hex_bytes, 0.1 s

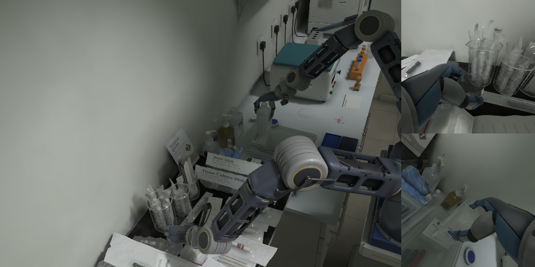R 172 882 1224, -17 99 -4, -84 -12 53, 50, tips 13 8 105, 17 71 105, 4 71 105, -10 71 102. L -171 916 690, -4 67 74, 100 0 6, 47, tips 13 -10 105, 18 -70 106, 3 -70 105, -10 -67 102. Camera 1791, -7 62 78, 99 12 0

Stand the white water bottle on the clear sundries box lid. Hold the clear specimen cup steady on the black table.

7FE7FE81A8008008008EB80080080080080080080080080080080080080080080080080080097F800800800800800800800800800800800800
